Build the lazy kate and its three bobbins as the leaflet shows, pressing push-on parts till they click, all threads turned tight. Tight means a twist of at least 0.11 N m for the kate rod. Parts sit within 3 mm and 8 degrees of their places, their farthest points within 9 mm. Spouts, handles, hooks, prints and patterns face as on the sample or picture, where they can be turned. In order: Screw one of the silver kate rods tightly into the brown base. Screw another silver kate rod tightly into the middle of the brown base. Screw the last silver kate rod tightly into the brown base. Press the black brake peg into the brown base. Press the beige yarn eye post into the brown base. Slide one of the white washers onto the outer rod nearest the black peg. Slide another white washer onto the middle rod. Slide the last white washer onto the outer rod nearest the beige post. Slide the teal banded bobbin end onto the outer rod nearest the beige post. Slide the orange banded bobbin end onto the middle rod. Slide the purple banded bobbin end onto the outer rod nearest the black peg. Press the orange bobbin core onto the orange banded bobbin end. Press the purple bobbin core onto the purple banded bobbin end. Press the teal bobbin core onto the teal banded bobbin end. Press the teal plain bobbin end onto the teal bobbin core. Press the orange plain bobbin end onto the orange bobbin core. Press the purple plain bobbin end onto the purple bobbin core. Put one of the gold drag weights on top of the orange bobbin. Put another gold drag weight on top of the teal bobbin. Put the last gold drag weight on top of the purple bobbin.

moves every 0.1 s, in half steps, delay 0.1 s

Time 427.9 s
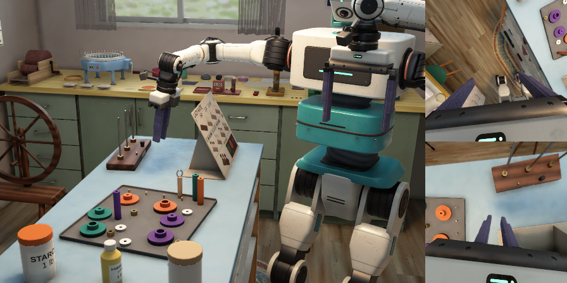C519 R454634642484599507540499592027e495567706 L582582521500600500418500557128e655528514

R543502403495480490500
R542506405495482490500
R543512403496482488500
R541516406496482488500e465474420
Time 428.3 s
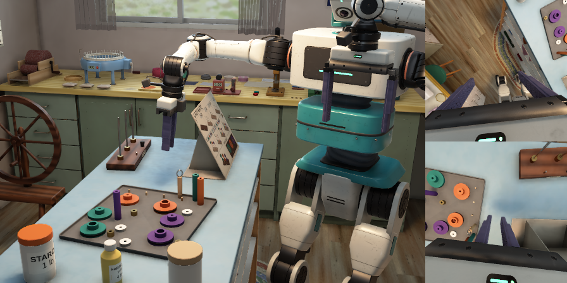C519 R464634620491600503526500597027e484562692 L582582521500600500418500557128e655528514

R537516420497484490500
R528512433498488495500
R520510454498492495500
R513506470497494497500
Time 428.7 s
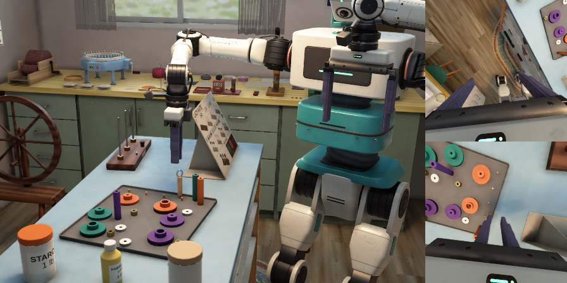C519 R472637602498600501514499599027e477557675 L582582521500600500418500557128e655528514

R509502482499496497500
R505500491
R501500496
hold
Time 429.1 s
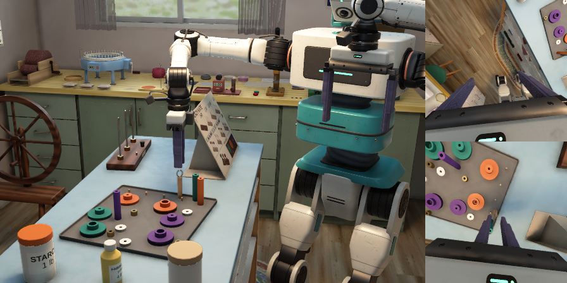C519 R474638597500600501511499599027e476556671 L582582521500600500418500557128e655528514

hold
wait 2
R500494500500494500500
R501490498500488500500
R501512498500484500500
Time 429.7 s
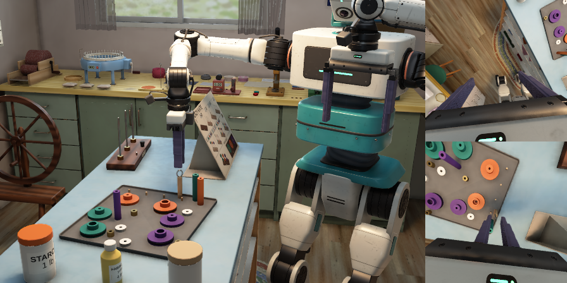C519 R474638597500600500509500600027e476556671 L582583521500600500418500557128e655528514

R503542499500484500500
R500564500500490500500
R500568500
R501552498
